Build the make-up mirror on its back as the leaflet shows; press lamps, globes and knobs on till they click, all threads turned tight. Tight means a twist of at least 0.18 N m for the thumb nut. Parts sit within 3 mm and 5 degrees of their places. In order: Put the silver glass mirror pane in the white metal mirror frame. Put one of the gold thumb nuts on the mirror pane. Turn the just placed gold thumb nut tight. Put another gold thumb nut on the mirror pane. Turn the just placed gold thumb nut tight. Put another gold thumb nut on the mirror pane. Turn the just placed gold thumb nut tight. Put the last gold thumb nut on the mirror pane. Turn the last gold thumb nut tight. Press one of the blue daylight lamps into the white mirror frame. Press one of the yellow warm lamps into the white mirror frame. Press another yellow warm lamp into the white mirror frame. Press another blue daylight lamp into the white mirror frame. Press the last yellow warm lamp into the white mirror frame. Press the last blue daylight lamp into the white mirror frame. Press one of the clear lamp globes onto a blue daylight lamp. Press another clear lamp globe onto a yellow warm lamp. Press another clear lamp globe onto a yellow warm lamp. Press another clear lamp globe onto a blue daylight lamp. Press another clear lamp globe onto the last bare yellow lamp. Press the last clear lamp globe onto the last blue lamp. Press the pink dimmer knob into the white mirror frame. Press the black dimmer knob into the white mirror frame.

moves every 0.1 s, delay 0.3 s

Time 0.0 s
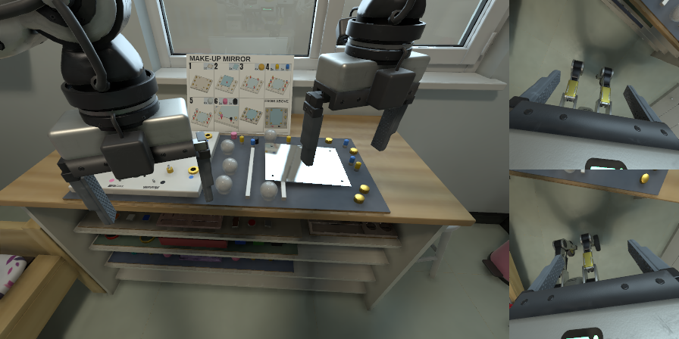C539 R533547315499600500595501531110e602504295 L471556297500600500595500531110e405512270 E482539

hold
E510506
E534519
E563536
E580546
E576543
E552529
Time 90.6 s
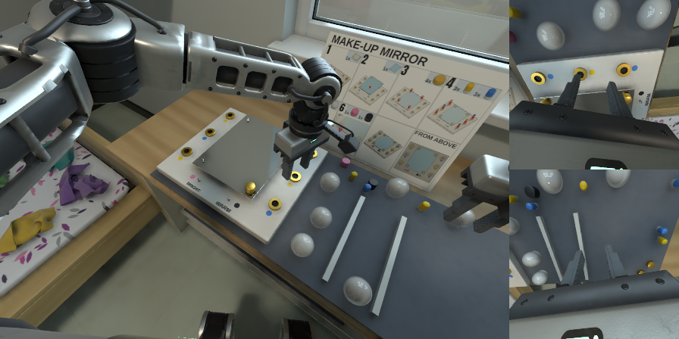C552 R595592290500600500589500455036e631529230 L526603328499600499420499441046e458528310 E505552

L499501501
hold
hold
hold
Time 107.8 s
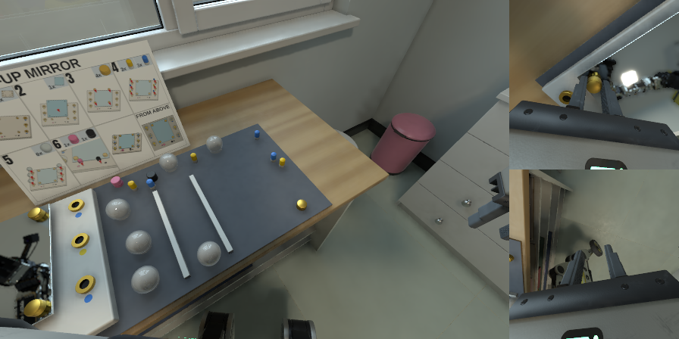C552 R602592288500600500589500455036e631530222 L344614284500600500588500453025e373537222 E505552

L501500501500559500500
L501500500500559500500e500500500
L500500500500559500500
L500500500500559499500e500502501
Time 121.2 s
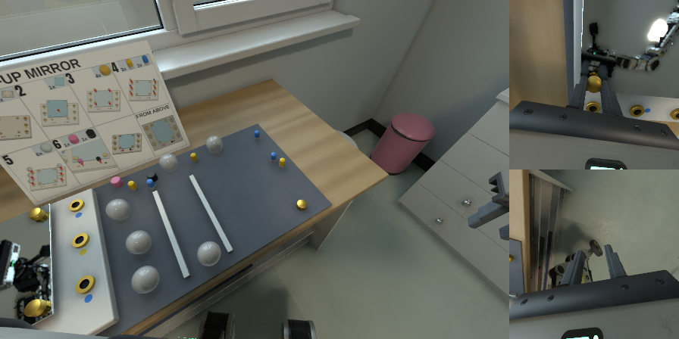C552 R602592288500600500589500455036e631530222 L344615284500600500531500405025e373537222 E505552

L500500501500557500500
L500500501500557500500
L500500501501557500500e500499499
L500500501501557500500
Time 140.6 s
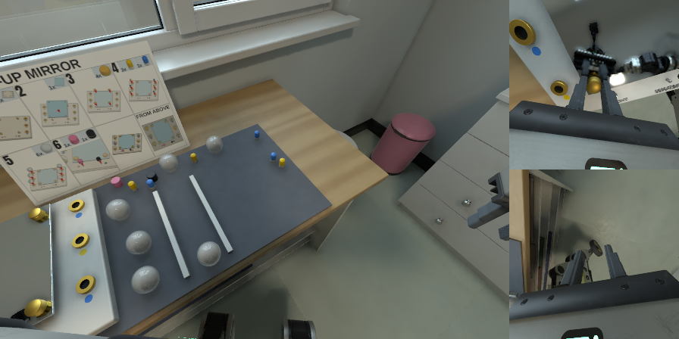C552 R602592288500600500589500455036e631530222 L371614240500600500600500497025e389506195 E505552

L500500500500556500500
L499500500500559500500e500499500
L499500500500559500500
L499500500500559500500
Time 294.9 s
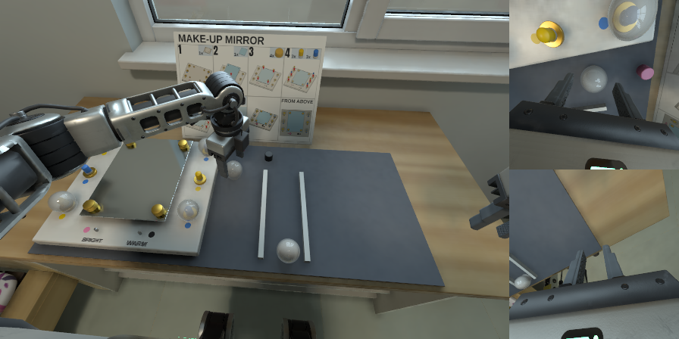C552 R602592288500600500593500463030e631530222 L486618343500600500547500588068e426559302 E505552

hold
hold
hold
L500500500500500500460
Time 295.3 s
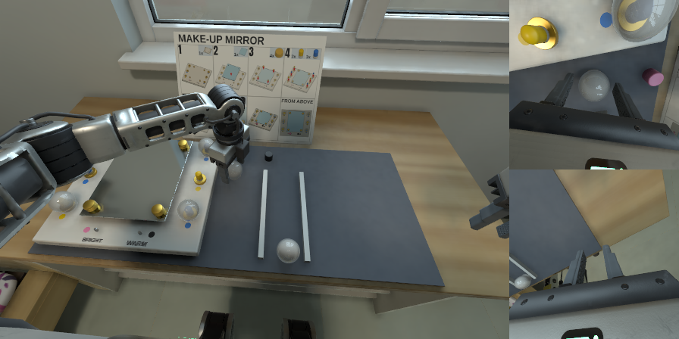C552 R602592288500600500593500463030e631530222 L486622342500600500547500588068e427560302 E505552

L500500500500500500460
L500500500500500500460
L500500500500500500490
L500500500500500500490
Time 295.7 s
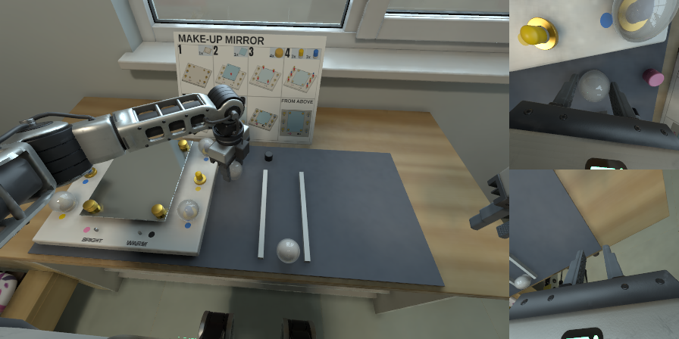C552 R602592288500600500593500463030e631530222 L486622342500600500547500588049e427560302 E505552

L500500500500500500490
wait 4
L500485501
L498469500
L491458496
L481458491
L467469486
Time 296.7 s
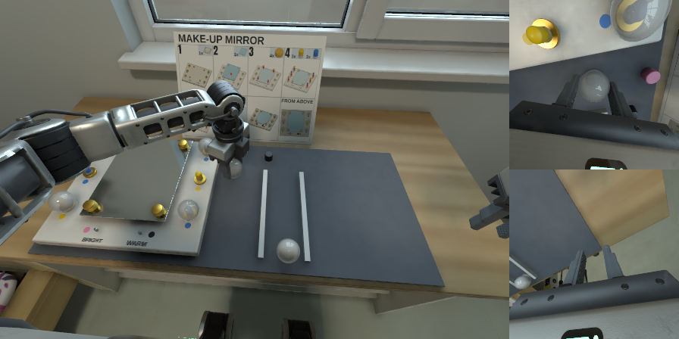C552 R602592288500600500593500463030e631530222 L486616343500600501547499588049e425557303 E505552

L458486481499500500500
L460501482
L469509486
L483509492
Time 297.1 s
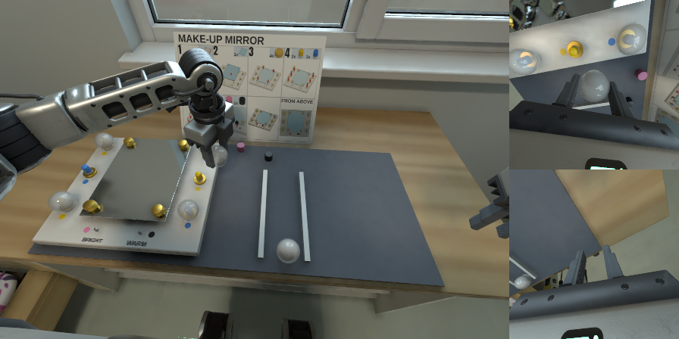C552 R602592288500600500593500463030e631530222 L473603337500600501547499588049e411552299 E505552

hold
hold
hold
L500510500
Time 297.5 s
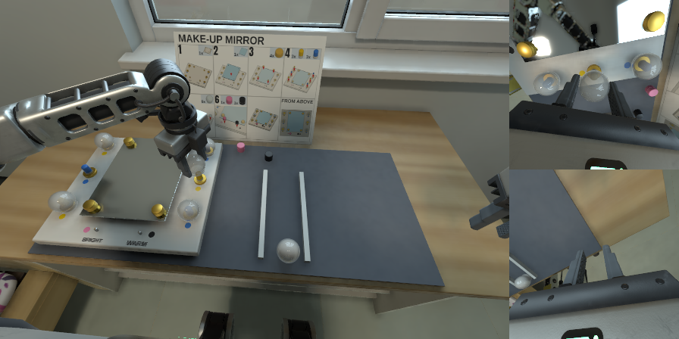C552 R602592288500600500593500463030e631530222 L465605333500600500547500588049e404552294 E505552

L500520500
L500520500
L501514501
L500510500
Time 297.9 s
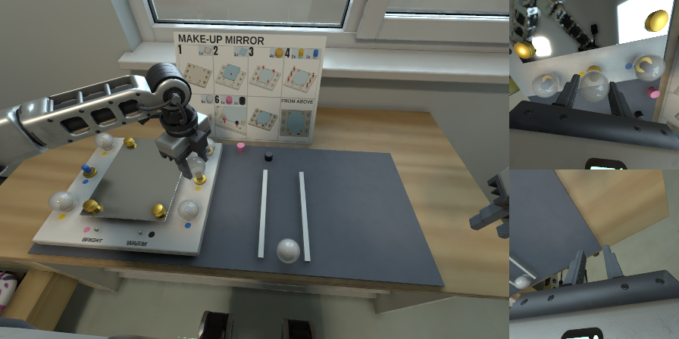C552 R602592288500600500593500463030e631530222 L465608333500600500547500588049e404552294 E505552

L500507500
L500504500
hold
hold
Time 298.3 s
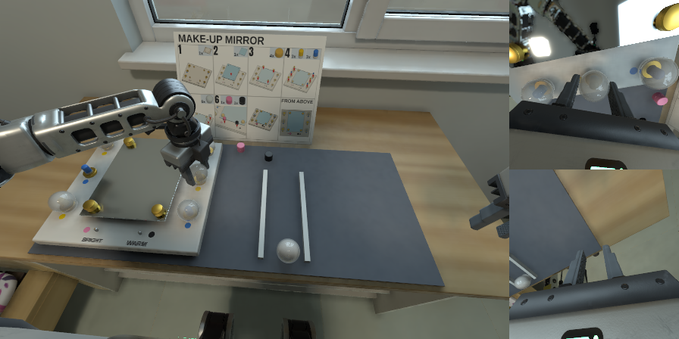C552 R602592288500600500593500463030e631530222 L465614333500600500547500588049e405555293 E505552

hold
L500504500
L499508500
L500509500
L500511500
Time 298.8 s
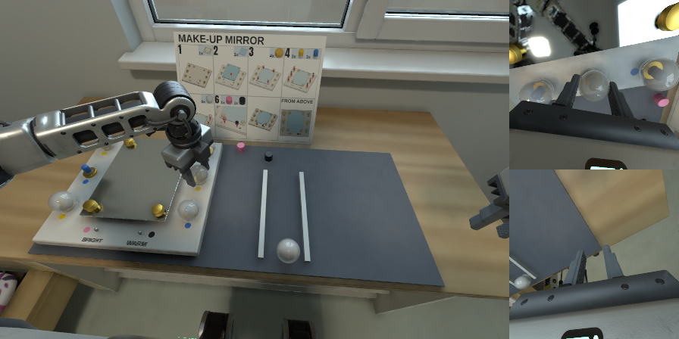C552 R602592288500600500593500463030e631530222 L465615333500600500547500588049e405556293 E505552

L500512500
L500511500
hold
hold
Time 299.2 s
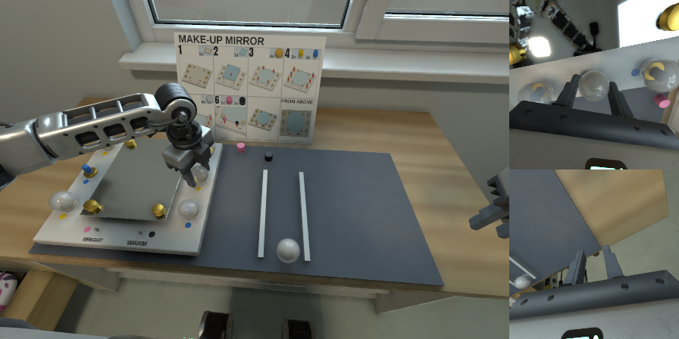C552 R602592288500600500593500463030e631530223 L465616334500600500547500588049e405556294 E505552

L500506500
L500501500
L500498500
L500496500
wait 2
L500496500500500500514
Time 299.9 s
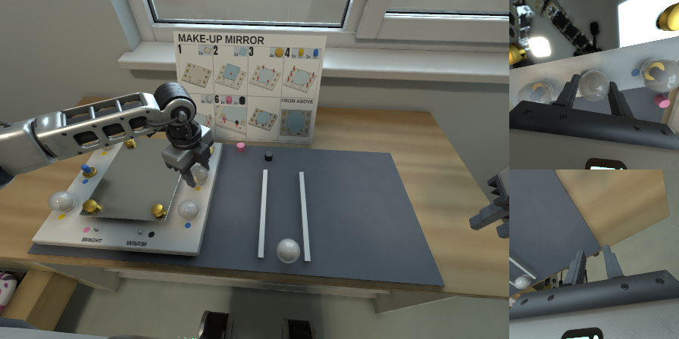C552 R602592288500600500593500463030e631530222 L465615333500600500547500588049e405556293 E505552

hold
hold
hold
L500494500
L500480500
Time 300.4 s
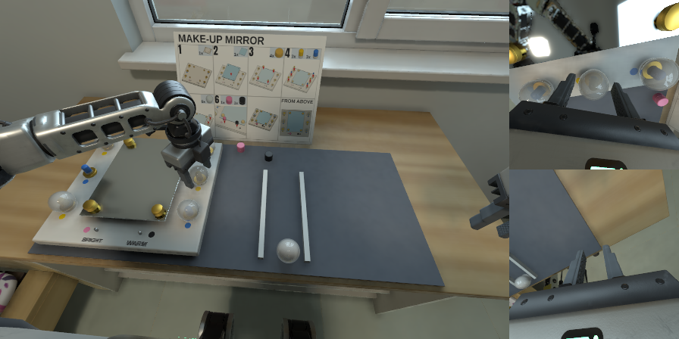C552 R602592288500600500593500463030e631530223 L465614333500600500547500588063e405555293 E505552

L504472496
L512473489500499500500
L524480480500498500506
L535488472500498500500
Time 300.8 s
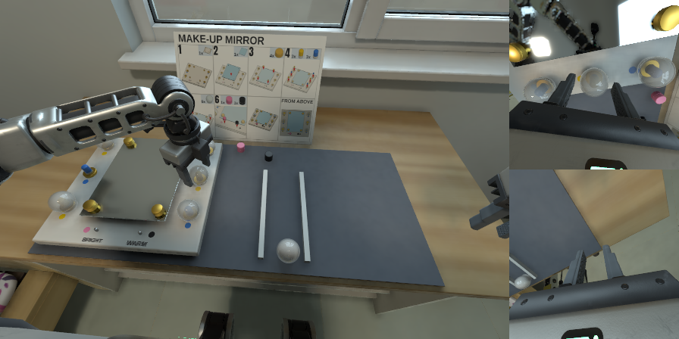C552 R602592288500600500593500463030e631530222 L465611333500600500547500588063e405554293 E505552

L540494466500498500500
L541497464500497500500
L542498464499497500500
L542499465499497500500e535506513
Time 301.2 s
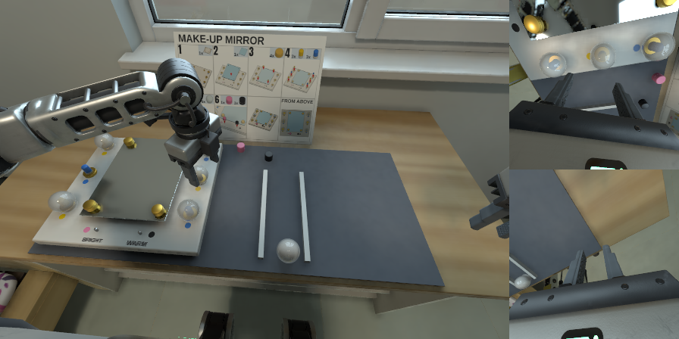C552 R602592288500600500593500463030e631530222 L476601323500600500545500590069e411553298 E505552

L542501465500497500500e537501513
L542502465500497500500
L542503465500497500500e543501509
L541507465e544499507
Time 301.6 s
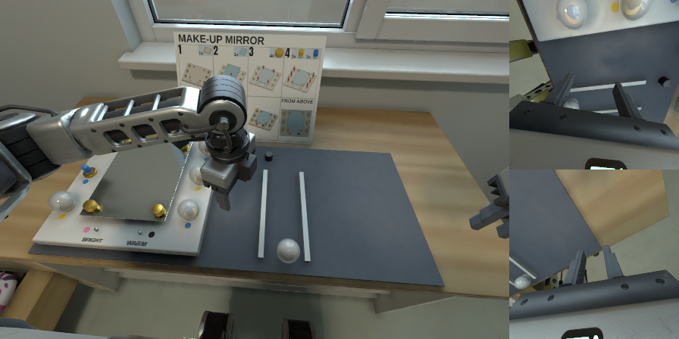C552 R602592288500600500593500463030e631530222 L495601308500600500540500591069e426556303 E505552

L536511469500498499500e539503502
L528516476500498499500
L518514485
L508507493499499500500
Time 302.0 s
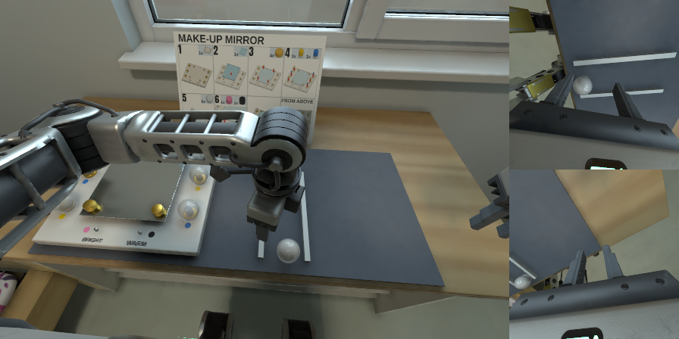C552 R602592288500600500593500463030e631530222 L512603293499600500537500593069e444557306 E505552

hold
hold
L499511500
L499522500
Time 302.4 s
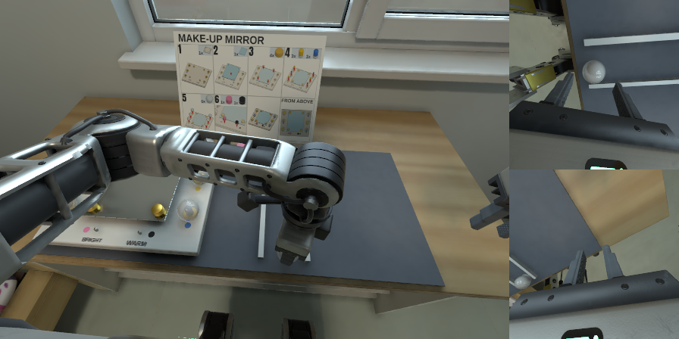C552 R602591288500600500593500463030e631530222 L519607287500600500535500594069e449559305 E505552

L499526500
L500523501
L500517500
L500512500
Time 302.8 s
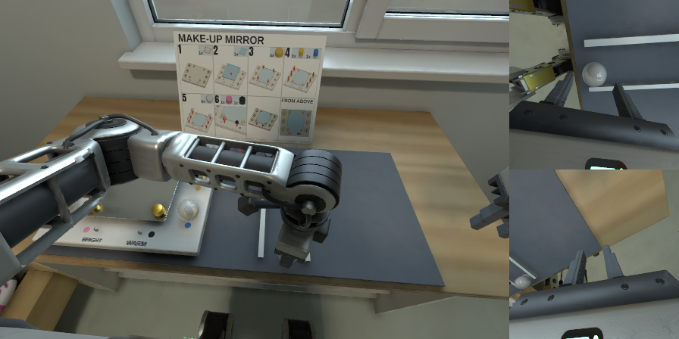C552 R602591288500600500593500463030e631530222 L519612287500600500535501594069e449561304 E505552

L500509500
L500507500
L500504500
hold
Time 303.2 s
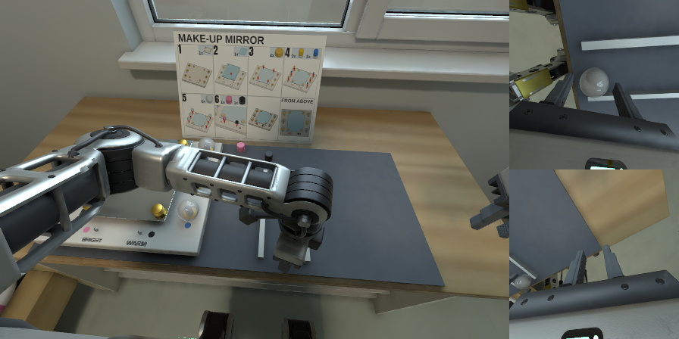C552 R602591288500600500593500463030e631530222 L519620288500600500535500594069e448564302 E505552

hold
hold
L500500500500500500460
L500500500500500500460
